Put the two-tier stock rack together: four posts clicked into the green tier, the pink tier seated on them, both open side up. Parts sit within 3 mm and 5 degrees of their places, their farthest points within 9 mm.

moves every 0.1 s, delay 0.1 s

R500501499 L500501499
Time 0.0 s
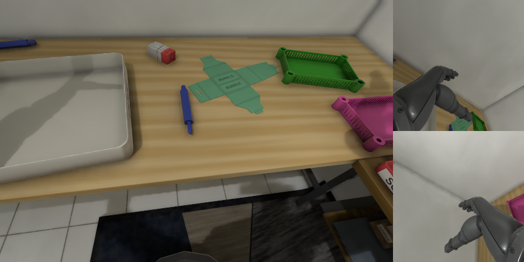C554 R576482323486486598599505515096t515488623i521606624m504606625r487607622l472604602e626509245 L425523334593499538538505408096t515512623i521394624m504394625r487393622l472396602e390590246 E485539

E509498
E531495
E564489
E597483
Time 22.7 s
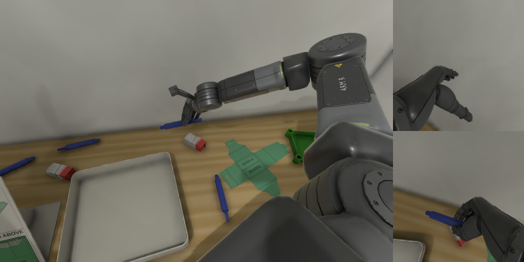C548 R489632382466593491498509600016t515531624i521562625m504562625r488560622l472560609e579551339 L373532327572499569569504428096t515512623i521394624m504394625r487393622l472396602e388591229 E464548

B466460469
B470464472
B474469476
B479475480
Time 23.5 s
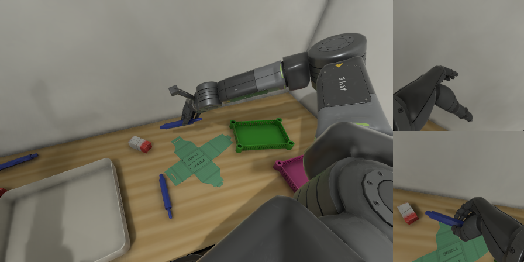C548 R489632382465593491498508600016t515531624i521562625m504562625r488560622l472560609e574551341 L372531327572499569569505428096t515512623i521394624m504394625r487393622l472396602e384591229 E464548

L498502499
hold
hold
Rm501494497
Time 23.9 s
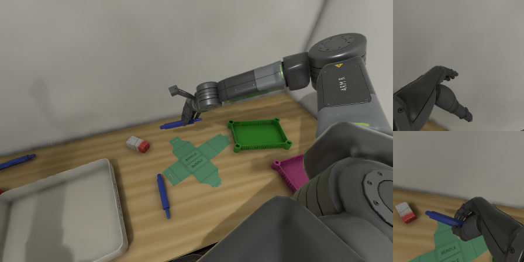C548 R489632382466594491498508600016t515531624i521562625m504562625r488560622l472560609e574551341 L372532327572499569569504428096t515512623i521394624m504394625r487393622l472396602e385591229 E464548

hold
hold
hold
hold
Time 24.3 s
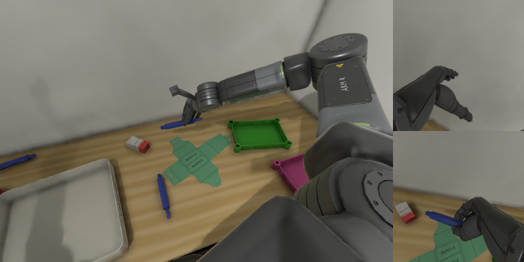C548 R489632382465593491498508600016t515530624i521561625m504562625r488560622l472560609e574551341 L373532327572499569569505428096t515512623i521394624m504394625r487393622l472396602e384591229 E464548

hold
hold
R508500501500500498500
R517499504501499495500e510500496
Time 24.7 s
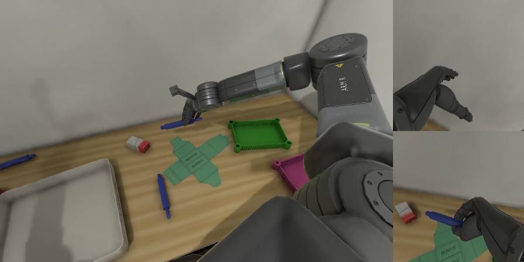C548 R489632382466593491498508600016t515530624i521561625m504562625r488560622l472560609e575551341 L373532327572499569569504428096t515512623i521394624m504394625r487393622l472396602e385591229 E464548

R529499508501499491500e515501493
R537499511501499488500
R545499514501499485500
R550498516501498483500
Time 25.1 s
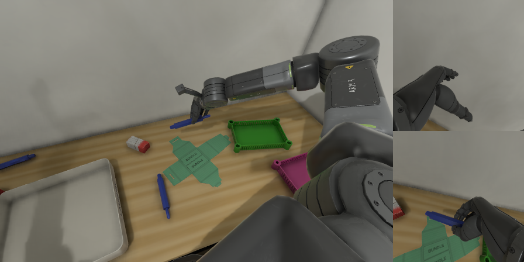C548 R500632385476597492498508600016t515530624i521561625m504562625r488560622l472560609e580551339 L373532327572499569569505428096t515512623i521394624m504394625r487393622l472396602e385591229 E464548

R553499516501498482500e518499490
R554498516501498482500e517502490
R554499516502498482500
R554499516502498481500
